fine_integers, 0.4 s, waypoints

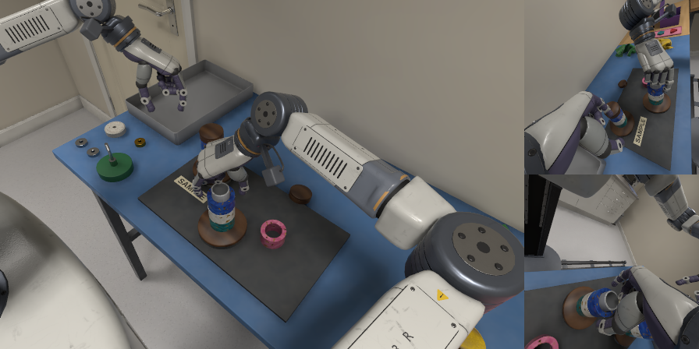R 414 92 149, 10 7 -99, -70 71 -2, 48, tips 15 4 125, 15 90 125, 6 44 74, -10 40 66, -21 40 59. L 460 294 232, -17 -17 -97, -71 70 0, 30, tips 15 -16 124, 15 -78 125, 6 -44 74, -10 -40 66, -21 -39 59. Camera 119 -219 675, 54 39 -74, 63 -78 5
41392,9152,14923,-11455,27978,431,4812,1523,379,12454,1494,9010,12549,631,4372,7412,-985,4042,6551,-2120,3970,5880,46035,29440,23227,11199,-26889,1417,2966,1509,-1590,12404,1485,-7761,12529,601,-4351,7443,-984,-4002,6577,-2116,-3908,5911

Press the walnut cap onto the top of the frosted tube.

48536,6220,17326,-8598,29836,-87,4796,1524,357,12458,1493,9104,12544,633,4390,7359,-989,4005,6526,-2120,3870,5980,46019,29438,23238,11199,-26891,1415,3001,1516,-1598,12406,1490,-7818,12531,594,-4393,7436,-990,-3998,6583,-2074,-3892,5930
